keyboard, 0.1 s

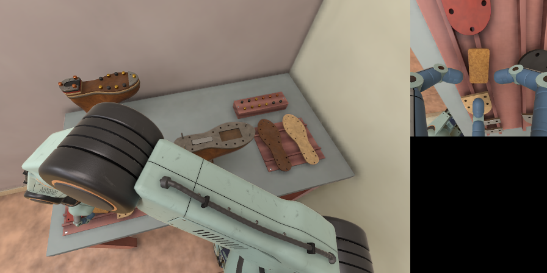R -360 705 132, 0 100 0, 50 0 87, 48, tips 0 -32 133, 28 16 133, -28 16 133. Base. Head -14 60. Camera 747, 0 86 50, 100 0 0

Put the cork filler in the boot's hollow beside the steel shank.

> f3 x1
